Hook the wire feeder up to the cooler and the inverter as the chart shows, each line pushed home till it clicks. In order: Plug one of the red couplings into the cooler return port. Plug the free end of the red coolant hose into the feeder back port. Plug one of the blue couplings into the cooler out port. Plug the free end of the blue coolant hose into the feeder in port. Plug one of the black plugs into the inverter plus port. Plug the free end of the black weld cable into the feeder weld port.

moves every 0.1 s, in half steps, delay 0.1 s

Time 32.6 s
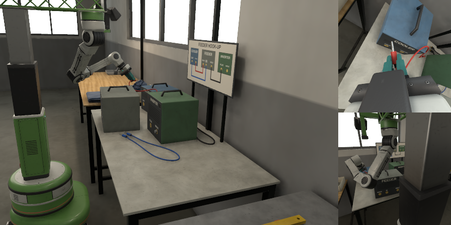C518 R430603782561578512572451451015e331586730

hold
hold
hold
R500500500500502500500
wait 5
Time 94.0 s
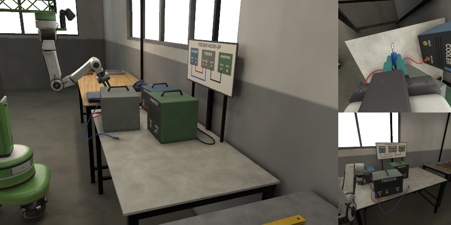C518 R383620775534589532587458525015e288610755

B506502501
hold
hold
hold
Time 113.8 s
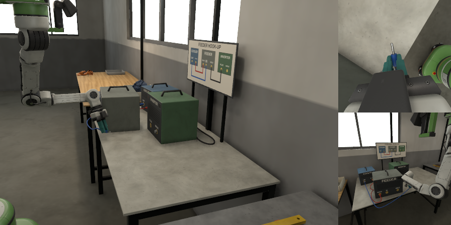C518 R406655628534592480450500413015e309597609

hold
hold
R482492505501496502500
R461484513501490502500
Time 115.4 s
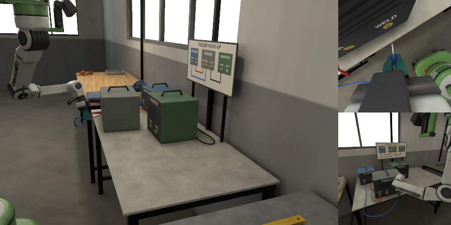C518 R368650672531595500503499400015e294588610

R467506596502472506500
R477510593500474507500
R502514577500478504500
R524516556500482504500
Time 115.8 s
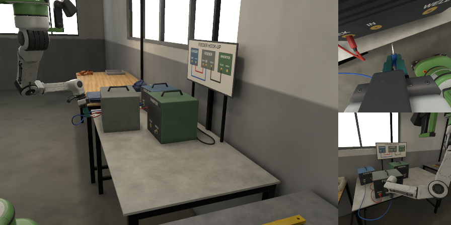C518 R362652692527596505522499402015e298585621

R532514532
R529506515
R517502504
R507500500
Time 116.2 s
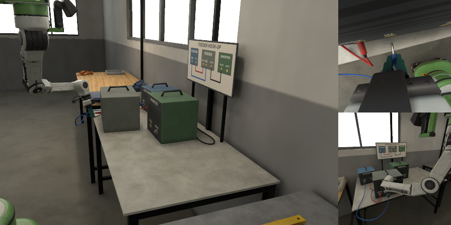C518 R368655699525597507528499404015e306583628

hold
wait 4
R497498499
hold
hold
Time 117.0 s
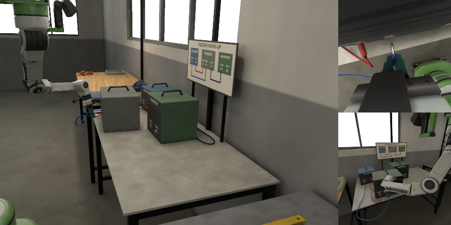C518 R368655698525597507528500404015e306583628

hold
R503500501501498502500
R506500501500498504500
R510498501499498506500
R509498503499498506500
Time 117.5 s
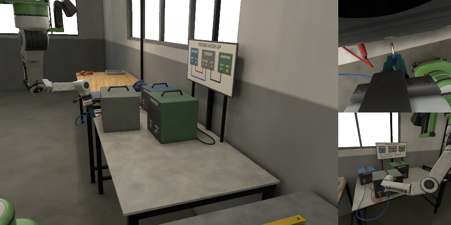C518 R369655699523597507529500404015e306583629

R509498503499500503500
R511500502
R511500502
R511500502
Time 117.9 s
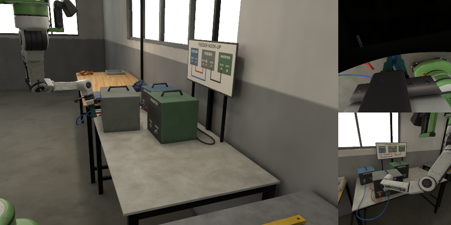C518 R371655699521597507529500404015e308582631

R509498503
R511498502
R514498503
hold
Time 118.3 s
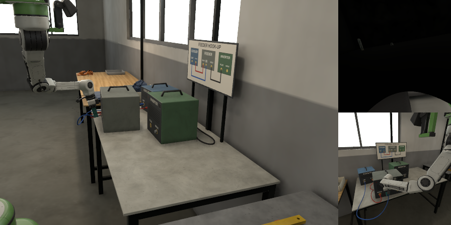C518 R374655700521598507529501404015e310582632

R504498500
hold
hold
R502498499502500492500
R502498499505500485500
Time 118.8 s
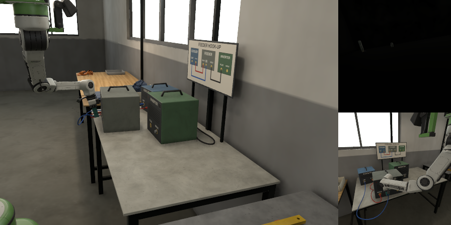C518 R374655700521597507529501404015e311582633

R502496499506500480500
R503494501506502477500e482516469
R501490502508502478500
R500490500506500484500
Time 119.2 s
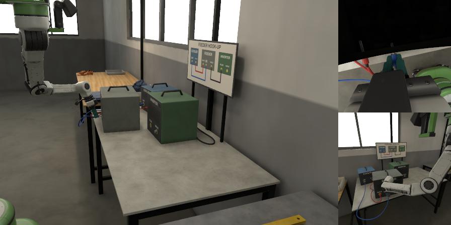C518 R374656700534594510529500404015e309585628

R502490499503500493500
R500490500500500500500
R500490500499500503500
R502492499498500501500
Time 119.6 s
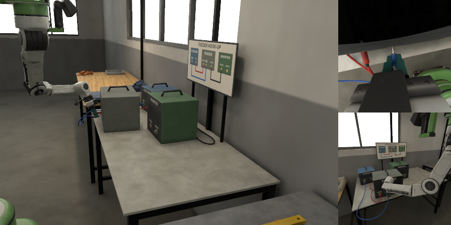C518 R374655700534593511529501404015e308586626

hold
hold
R502494499501502497500
R503494501499502503500
R506494501499500506500
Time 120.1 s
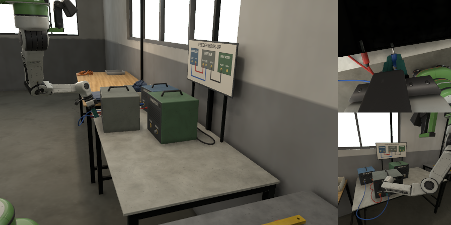C518 R374655700533594510529500404015e308585627

R511496502499500503500
R514496503500500500500
R514498503
R514498503
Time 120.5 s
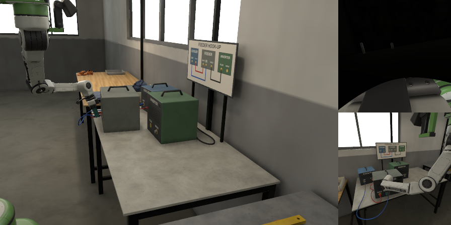C518 R376655701529595509529500404015e310584630

R516498502
R519498504
R522498505
R519498504
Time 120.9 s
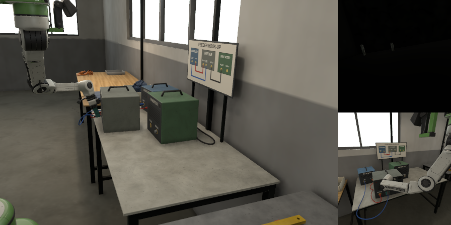C518 R377655701528596509529500404015e311583631

R514498503
hold
hold
R514498503
R518498502
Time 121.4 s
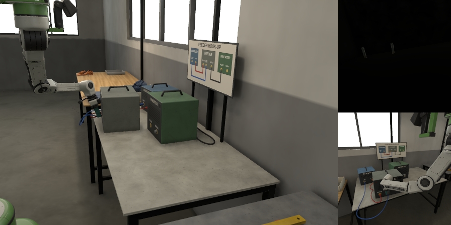C518 R378655702529595509529500404015e312583632

R522498505
R522498505
hold
R500500500500500500500
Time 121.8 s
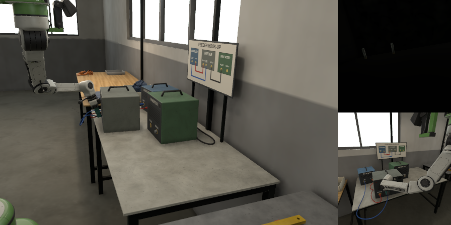C518 R379655702531595509528500404015e312584631

R502498499
hold
hold
hold
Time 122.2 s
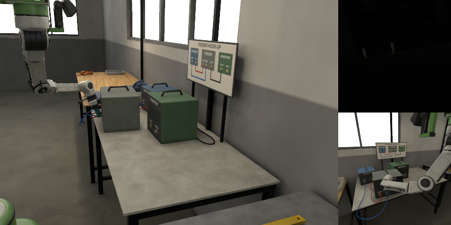C518 R379655702531595509528500404015e312584631

hold
R498496497499498503500
R494496494
R491496494
hold
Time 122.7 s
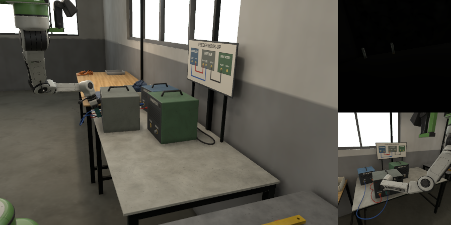C518 R379655702530595509529500404015e312584631

hold
R499498498500500500500
hold
hold
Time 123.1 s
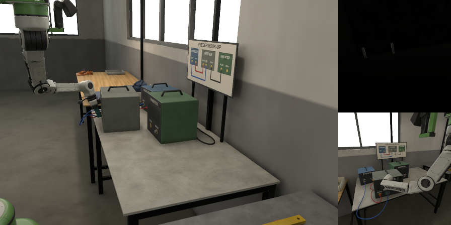C518 R379655702530595510530500404015e312584631

hold
R500498500
hold
hold
hold
R500500500500500500518
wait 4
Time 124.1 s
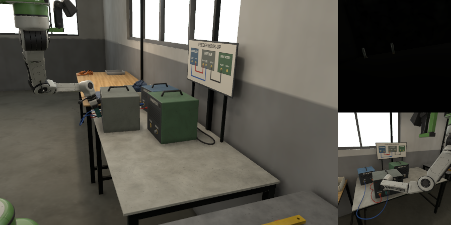C518 R379655702530595510529500404023e312584631

hold
R496494498
R487476492
R479456483498502501503
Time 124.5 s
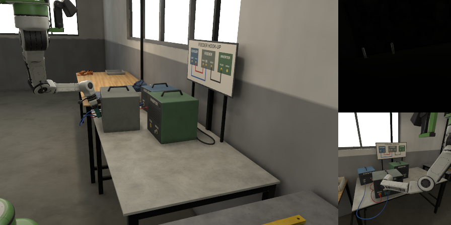C518 R379654701530595510529500404033e312584631

R479442461
R484438439499502498507
R489438421498502497500e453510449
R496440412498504497500e457510449
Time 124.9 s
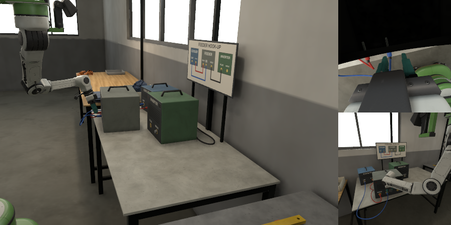C518 R375643694531595509528500404040e303585625

R504446407e466512451
R515452405496504498500
R523456404495504496500
R532460403
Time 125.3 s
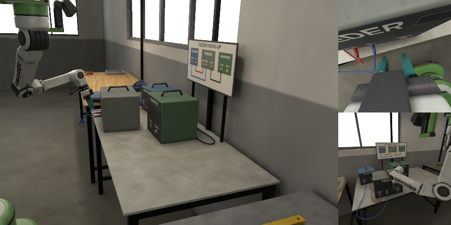C518 R375631675533594508526499404040e296587614

R541466405498504497500
R549472406498504497500
R555476408496502498500
R560480409496502498500
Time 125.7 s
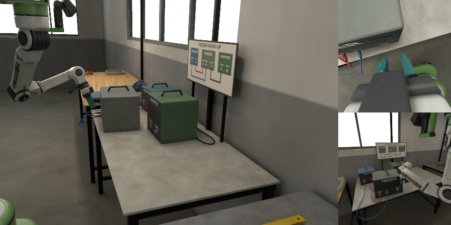C518 R383624654535593506524497403040e296591607

R563486414498504497500
R568490418498504497500e541524493
R572492420498502497500e552528492
R573496422498502497500e558528494
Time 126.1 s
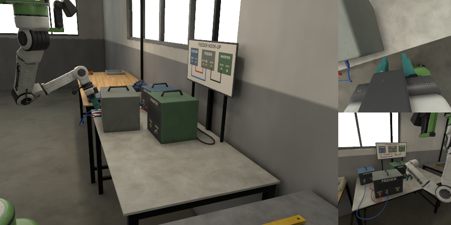C518 R396620636537593504522495403040e302596605

R574500423e564528492
R578502426499502498500e571528488
R582504428499504498500e576528482
R581506431498504497500e578528473
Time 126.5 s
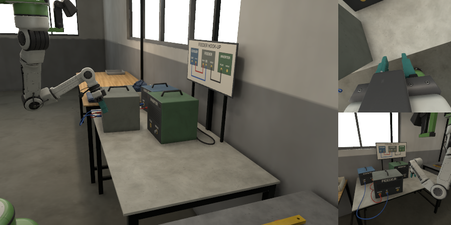C518 R413620619539592503521494402040e316602603

R582508432e579528461
R584510434e582524450
R585510436501502497500e583520437
R582512440e580516425
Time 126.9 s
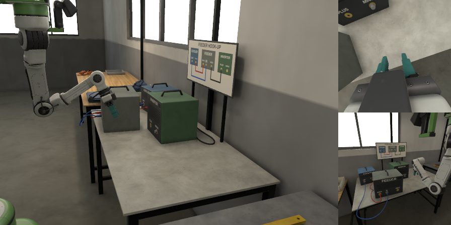C518 R431622604540592501519493402040e334607594

R576512444499502498500
R567510452
R549506466501500497500
R532502479501500497500
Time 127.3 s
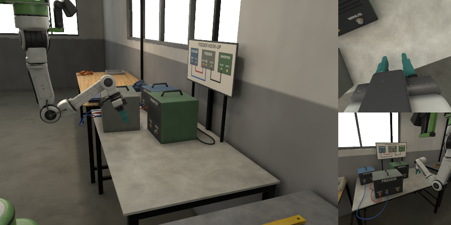C518 R447625592541591500517492402040e350610577

R515500490
R503500498
hold
hold
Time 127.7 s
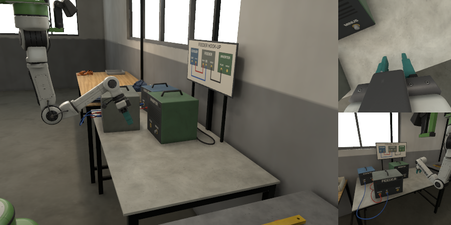C518 R451625589542591500517492402040e353610572

hold
B503499500
B507497500
B512495500
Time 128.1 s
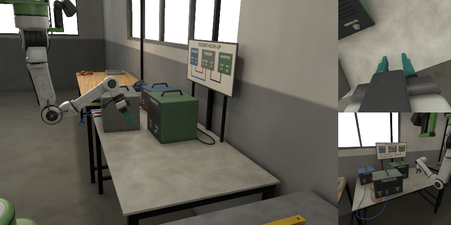C518 R451625589542591500517492402040e353610572

B517494500
B521492500
B525490500
B529489500
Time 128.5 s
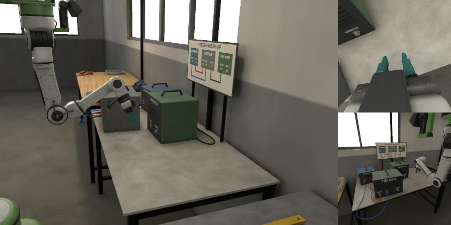C518 R459625589542591500517492402040e361610572

B532488500
B535486500
B537485500
B539485500
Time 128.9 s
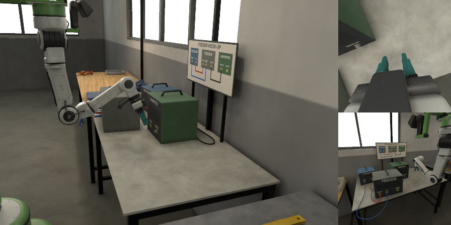C518 R474625589542591500517492402040e377610572

B540485500
B540485500
B539485500
B538485500
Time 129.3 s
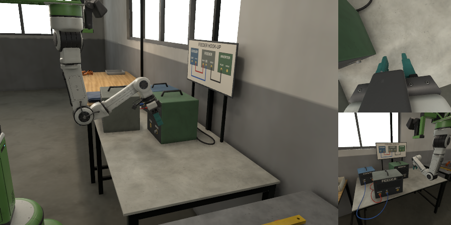C518 R493625589542591500517492402040e395610572

B537486500
B535487500
B532488500
B529489500
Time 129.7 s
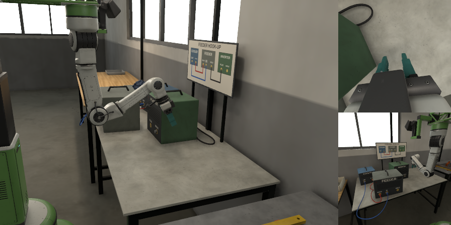C518 R511625589542591500517492402040e413610572

B525490500
B521492500
B517493500
B512495500
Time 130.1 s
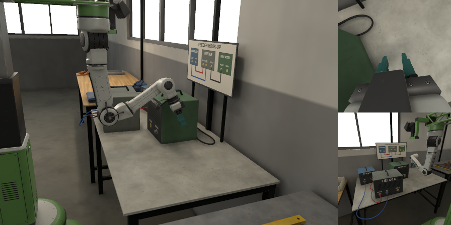C518 R523625589542591500517492402040e425610572

B507497500
hold
hold
hold
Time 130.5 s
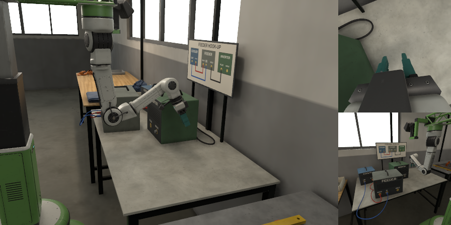C518 R527625589542591500517492402040e429610572

hold
R515510509500496500500
R532520520502490499500
R550532530503484498500
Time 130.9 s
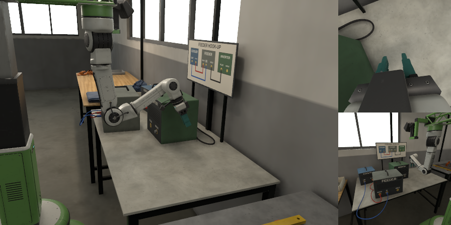C518 R529627590542591501519492402040e430609570

R564540540504478500500e561484446
R573546546504474500500
R575546549506472498500
R574548552506472498500
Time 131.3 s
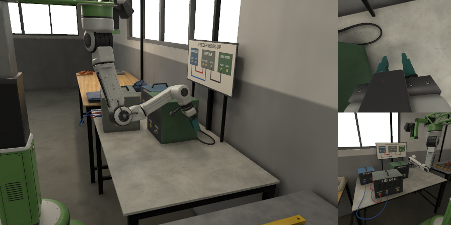C518 R543636598541590510535494407040e443606559

R574548555506470498500e581462481
R574546555506468498500e582458494
R571544554507466500500e584454505
R564540551506468501500
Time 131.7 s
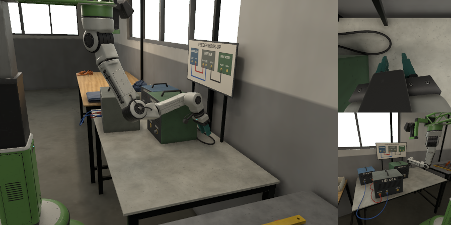C518 R559646610538590522555497417040e461597554

R553532545504474500500
R538522533504480500500
R526514521504486500500
R512506511
